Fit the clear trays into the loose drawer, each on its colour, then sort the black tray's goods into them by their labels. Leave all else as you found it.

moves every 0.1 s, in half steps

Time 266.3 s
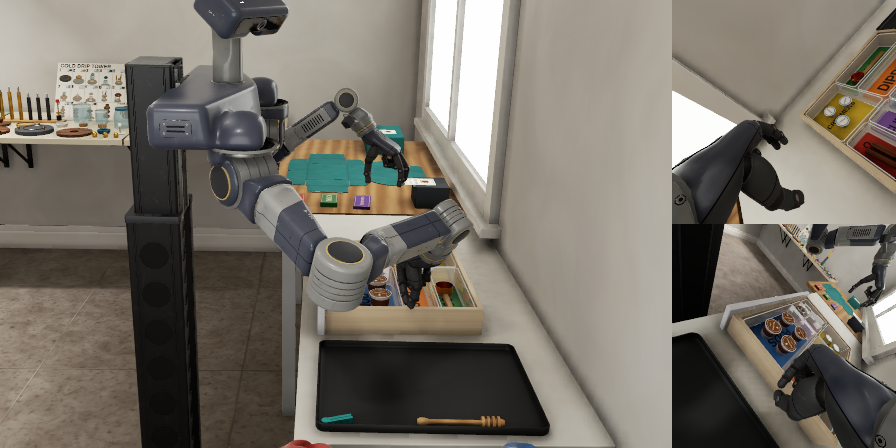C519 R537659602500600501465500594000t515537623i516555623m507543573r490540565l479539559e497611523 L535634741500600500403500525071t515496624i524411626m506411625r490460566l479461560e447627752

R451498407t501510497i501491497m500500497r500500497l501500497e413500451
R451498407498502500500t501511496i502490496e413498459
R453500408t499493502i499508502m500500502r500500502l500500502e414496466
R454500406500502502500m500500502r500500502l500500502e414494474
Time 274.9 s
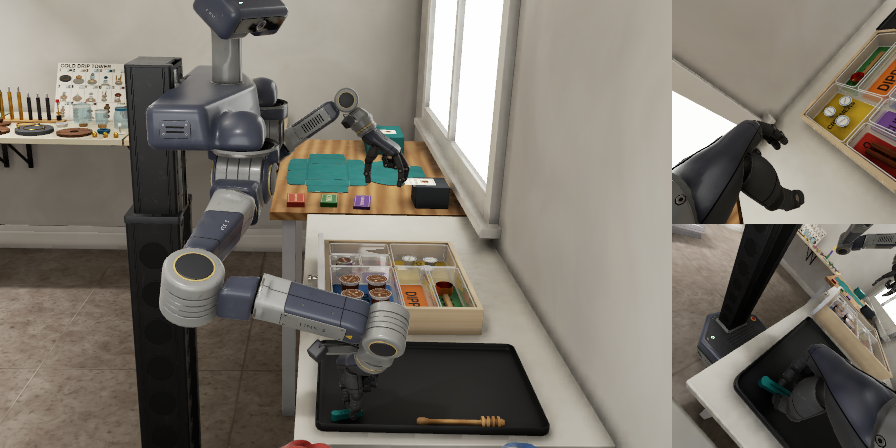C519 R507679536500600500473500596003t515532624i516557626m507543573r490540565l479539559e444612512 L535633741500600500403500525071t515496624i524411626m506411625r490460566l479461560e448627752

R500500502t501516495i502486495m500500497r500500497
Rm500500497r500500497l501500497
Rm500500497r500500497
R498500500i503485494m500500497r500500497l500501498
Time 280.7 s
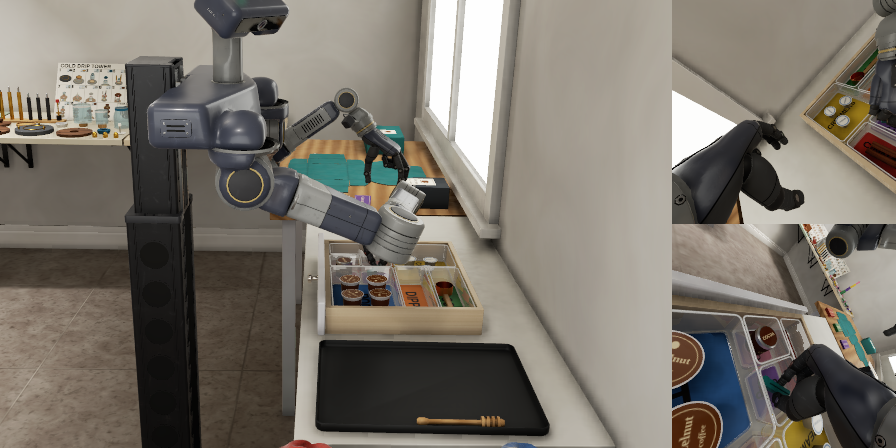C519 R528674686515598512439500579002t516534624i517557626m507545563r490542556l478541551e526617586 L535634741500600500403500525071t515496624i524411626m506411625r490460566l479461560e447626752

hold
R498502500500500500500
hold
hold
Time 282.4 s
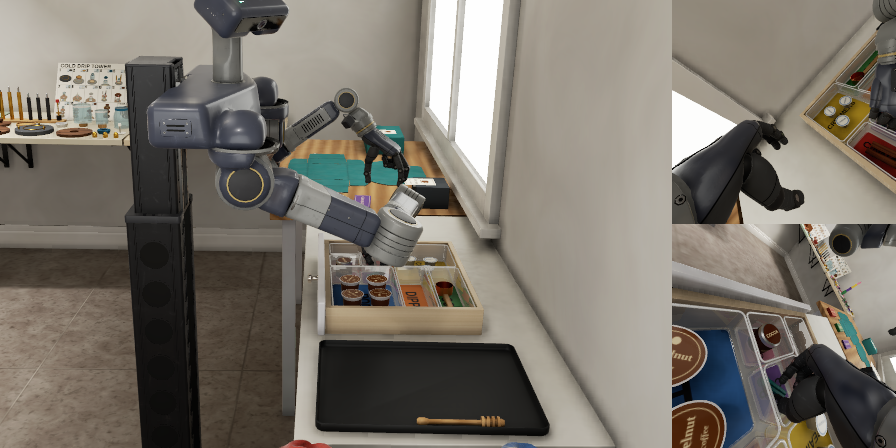C519 R528675686515598512438500579007t516531624i516563625m506543570r490541562l479540556e526618586 L535634741500600500403500525071t515496624i524411626m506411625r490460566l479461560e447627752

Rm500500502r500500502l500500502
Rm500501502r500500502
Rt499499500
R499486498l500500501
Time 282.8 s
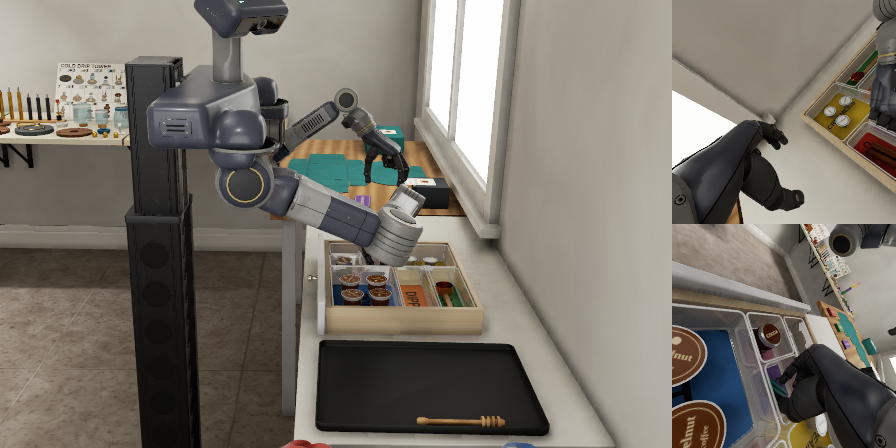C519 R528675686515598512438500579007t515531624i515563625m506543574r490540566l478539559e526618586 L535634741500600500403500525071t515496624i524411626m506411625r490460566l479461560e447627752

R497464497
R501442486500502500500
R507428463500504500500e514464462
R514436436500508502500t500502500i500498500
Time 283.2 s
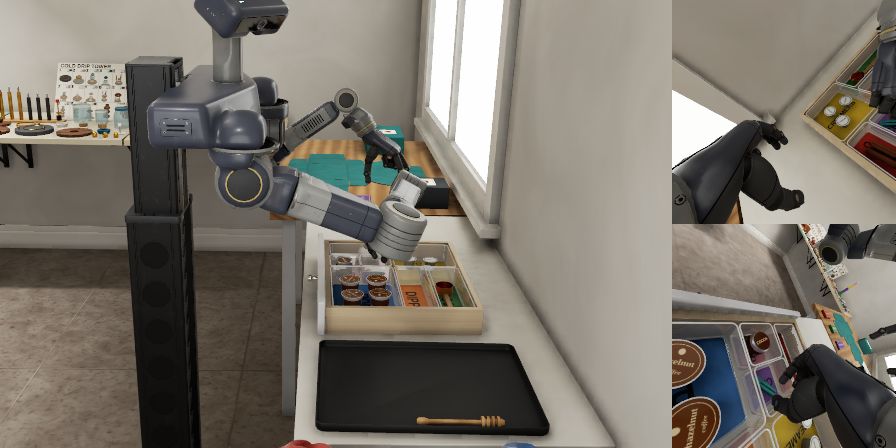C519 R529664683515598512439500580008t515530624i515563625m506544574r490540566l478540559e528612582 L535634741500600500403500525071t515496624i524411626m506411625r490460566l479461560e447627752

R518464412497512503500t501507498i501493498m500500499r500500499l501500499
R521486400497514503500t500502500i500498500m500499500r499500500l501500500e488498410
R522496396497514503500t501506499i501494499m500499499r500500499l500500499e480500408
R522498396497514503500t500499500i500501500m500500501r500500501l500500501e471504410
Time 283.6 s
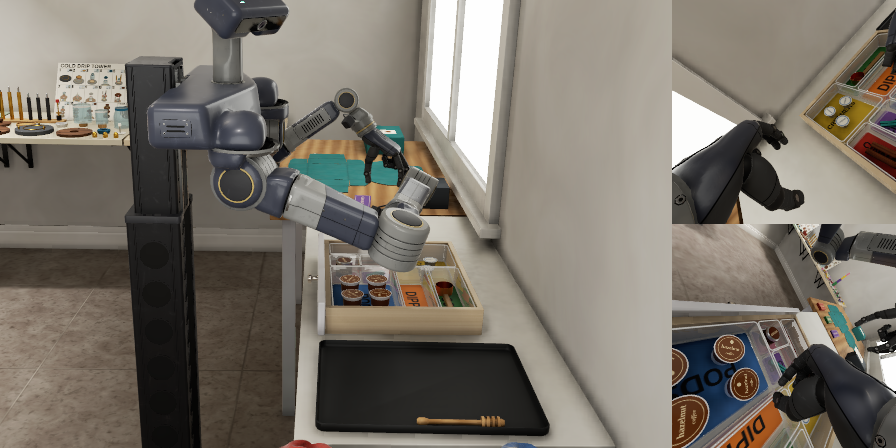C519 R534659662514599509448500585001t515535624i516559625m506543574r490540566l479540559e526611562 L535634741500600500403500525071t515496624i524411626m506411625r490460566l479461560e447627752

R522500396497512503500t500505498i501494498m500500499r500500499l500500499e466504415
R522500396497512503500t499497501i499503501m500500501r500500501l500500501e460504420
R524500397499514504500e455506425
R524500397499514504500e452502428
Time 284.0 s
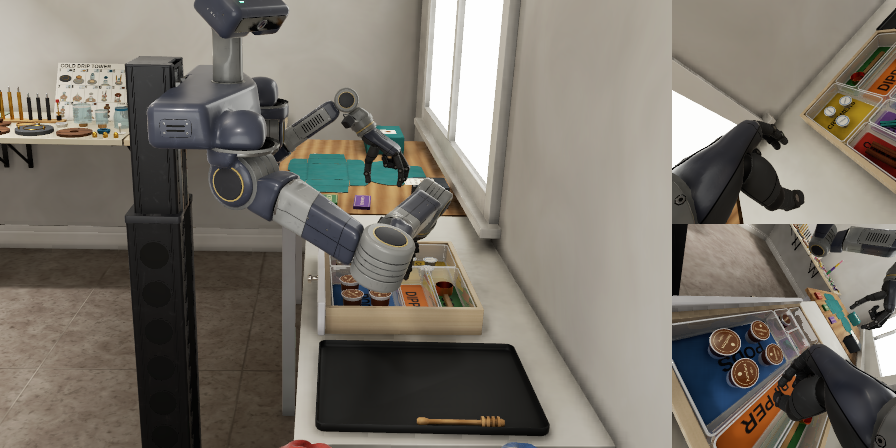C519 R539659639513599506457500590001t515535624i516559625m506543574r490540566l478539559e516612543 L535634741500600500403500525071t515496624i524411626m506411625r490460566l479461560e447627752

R522500396497514503500e452500436
R522498396497512503500e450502444
R524498397497512503500e451500450
R525500395497514503500e452496455
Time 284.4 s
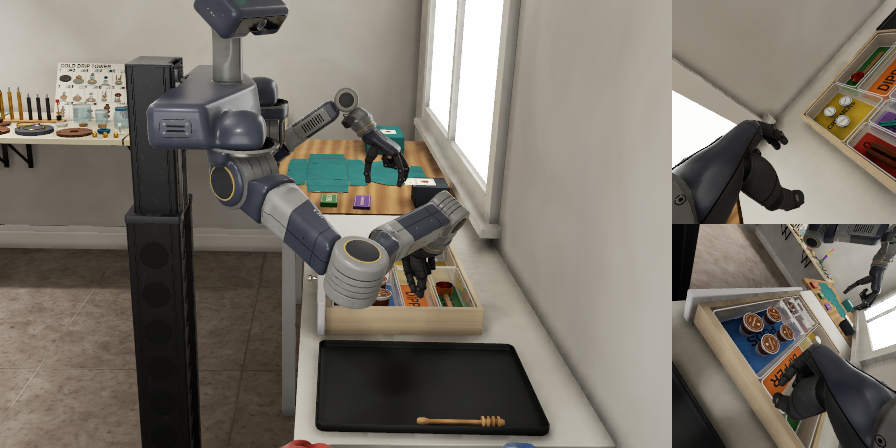C519 R545659616511599504466500594003t515534624i516560625m506543575r490540566l478539560e505613530 L535633741500600500403500525071t515496624i524411626m506411625r490460566l479461560e447627752

R524500397499514504500e453496459
R524500397499514504500e457496466
R522498396497514503500e462494472
R522498396497514503500e465490475
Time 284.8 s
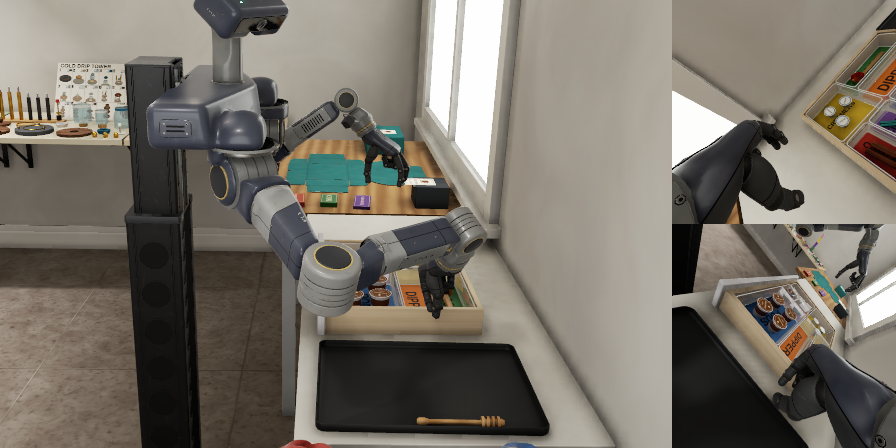C519 R550659593508600502477500597003t515534624i516560625m506543575r490540566l478539560e494612522 L535633741500600500403500525071t515496624i524411626m506411625r490460566l479461560e447627752

R524500397499514504500e472492481
R524500397499514504500e481494487
R524498399499512504500e483488487
R524500397499512504500e490486491
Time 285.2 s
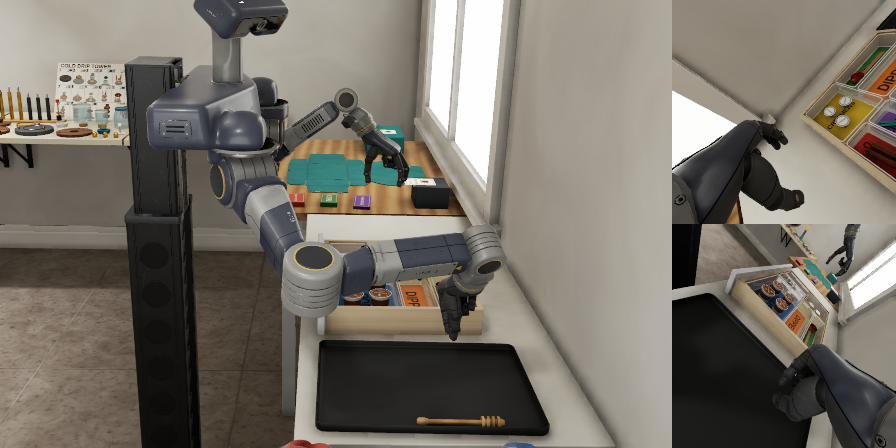C519 R556659570505600501487500599003t515534624i516560625m506543575r490540566l478539560e488610518 L535633741500600500403500525071t515496624i524411626m506411625r490460566l479461560e447627752

R524500397499514504500e495488495
R522498396497514503500e503486497
R522498396497514503500e510486501
R524502399499514504500e519484505
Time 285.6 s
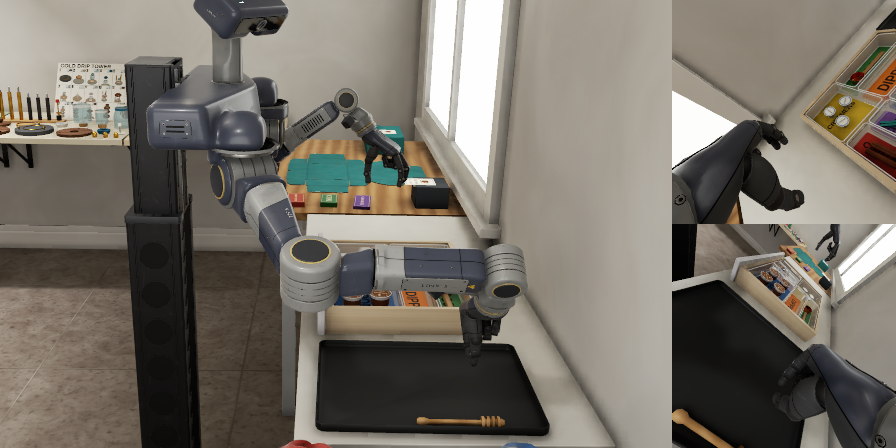C519 R561659546502600500498500600003t515534624i516560625m506543575r490540566l478539560e488607517 L535633741500600500403500525071t515496624i524411626m506411625r490460566l479461560e447627752

R523504401500512502500e529482509
R519514418500510502500
R510532451498508501500
R503534480
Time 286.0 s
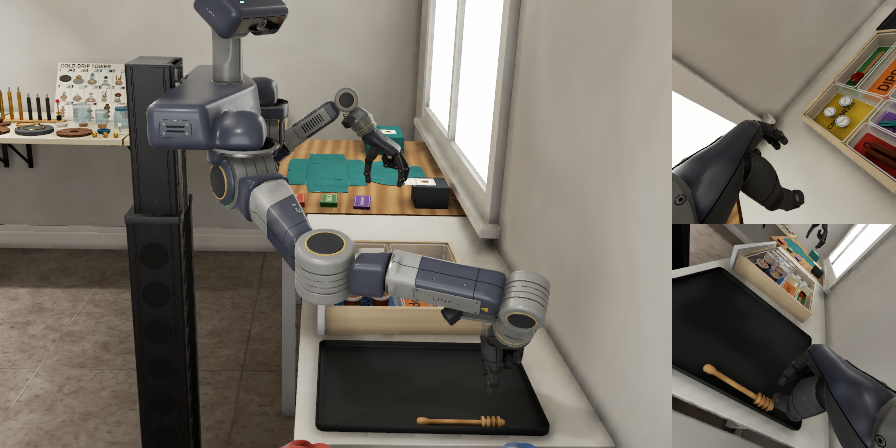C519 R565663529500600500506500600003t515534624i516560625m506543575r490540566l478539560e494606519 L535633741500600500403500525071t515496624i524411626m506411625r490460566l479461560e447627752

R500518494
hold
R498498500500500500500
hold
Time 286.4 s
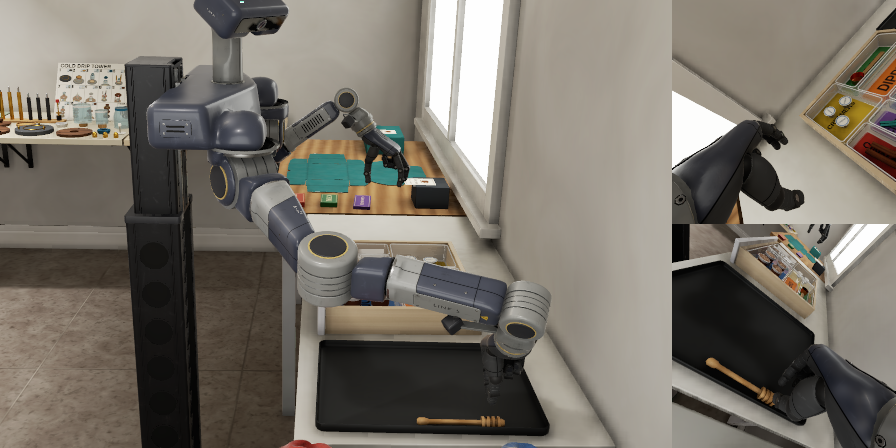C519 R565665528500600500506500600003t515534624i516560625m506543575r490540566l478539560e495607520 L535633741500600500403500525071t515496624i524411626m506411625r490460566l479461560e447627752

hold
hold
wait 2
R497500503
hold
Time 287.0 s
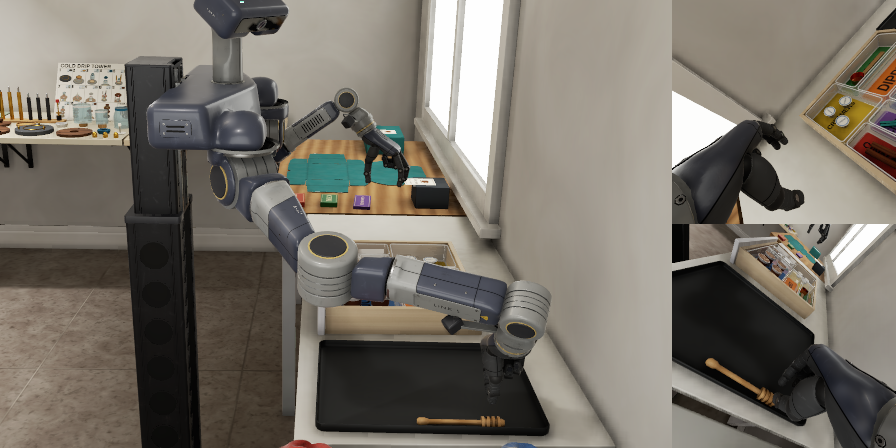C519 R565665529500600500506500600003t515534624i516560625m506543575r490540566l478539560e494607520 L535633741500600500403500525071t515496624i524411626m506411625r490460566l479461560e447627752

hold
hold
R500518500t501503499i501497499m500500499r500500499
R500536500t501507498i501493498m500500498r500500498l501500498
R500540500t500502500i500498500m500500499r500500499l501500500
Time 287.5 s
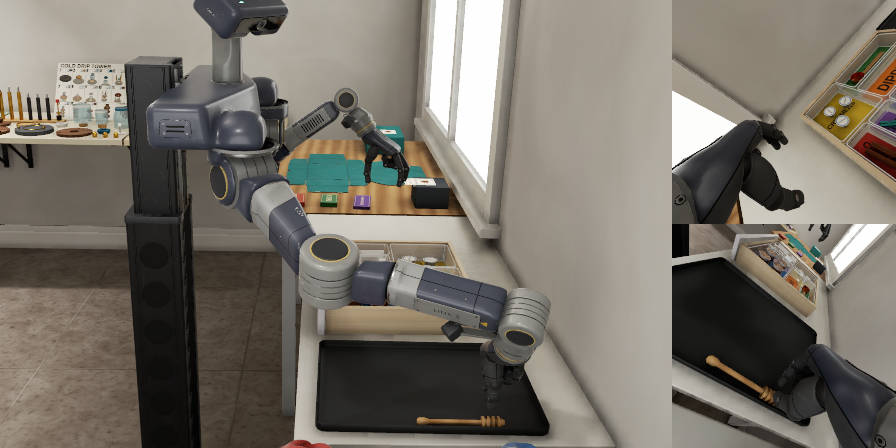C519 R565670529500600500506500600000t515537623i516556624m506543574r490540566l479539559e495609521 L535633741500600500403500525071t515496624i524411626m506411625r490460566l479461560e447627752

R500536500500498500500t500505499i500496499m500500499r500500499l500500499
R499524504t501509497i501492497m500500497r500500497l500500497
R498514508t500497501i500503501m500500501r500500501l500500501
R499504518i499506502
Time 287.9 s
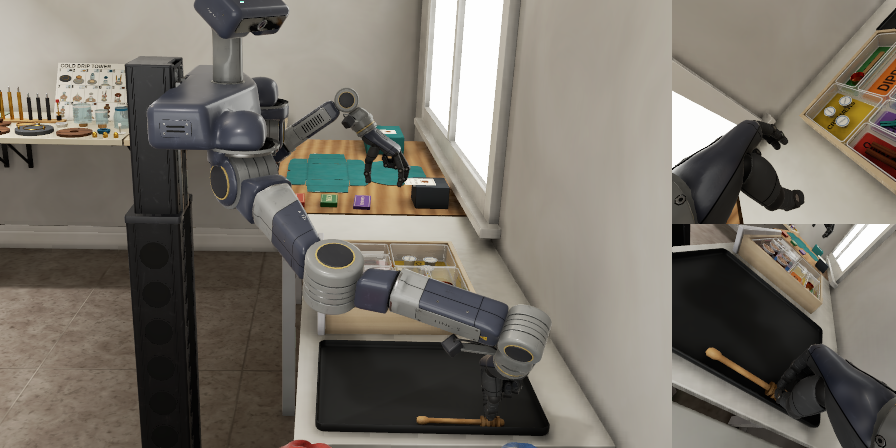C519 R566675529500600500505500600000t515540623i517553624m506543572r490540564l479539557e497611523 L535633741500600500403500525071t515496624i524411626m506411625r490460566l479461560e447627752

R497504526t500493502l500500502e495502497
R499506529e493502496
R497506526t500497501
R498506518
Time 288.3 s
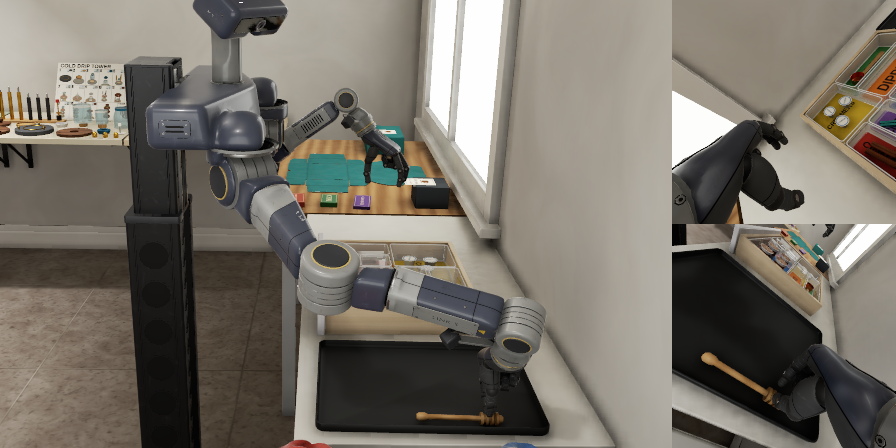C519 R566675535500600499505501600003t514533625i516558625m506543574r490540566l478539559e495611522 L535634741500600500403500525071t515496624i524411626m506411625r490460566l479461560e447627752

Rt501500500
Rt501502500
R498508501
Rt501502500
Rt501503500
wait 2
R498500500500500500500t502503500
